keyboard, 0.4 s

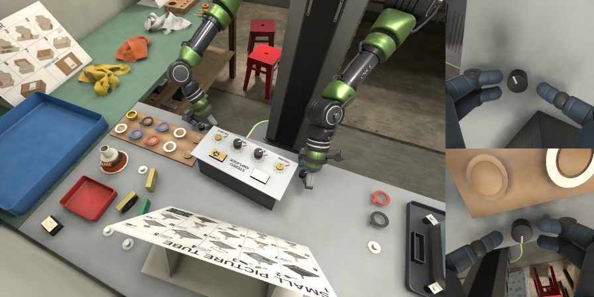R -107 692 602, -4 100 2, -85 -5 53, 39, tips 0 -28 128, 12 28 131, -12 28 131. L 243 688 383, 1 100 5, -16 5 -99, 39, tips 0 28 128, 12 -27 130, -12 -28 131. Base. Camera 703, -3 81 58, 100 4 0

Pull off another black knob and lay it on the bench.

R> d10 r89 s6 e1 z6 thumb 0 2 0 index 0 -1 0 L> a1 r84 w1 z5 middle 0 1 0
